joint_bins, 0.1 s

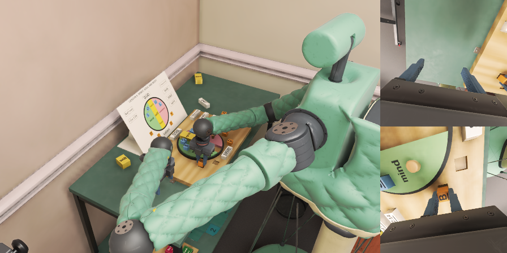R joints 40 20 -68 117 46 -108 161, 536 74 54, 0 0 -100, -99 -15 0, 24. L joints 67 72 -88 131 -110 79 69, 534 343 126, 0 0 -100, 15 -99 0, 91. Torso joints 774. Base. Camera -178 1064 1236, 49 -61 -62, -79 -62 0

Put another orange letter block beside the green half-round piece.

128 128 128 128 128 128 128 1 128 128 128 128 128 128 128 212 128 128 128 128
